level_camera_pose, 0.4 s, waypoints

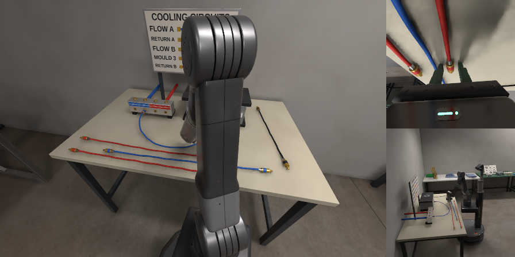R 143 555 449, 49 87 -10, 18 1 98, 36. Base. Camera 571, 0 64 77, 100 0 0
R536639362549587490518501598036 B500500500

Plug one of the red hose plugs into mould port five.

R536639362549587490518500598000
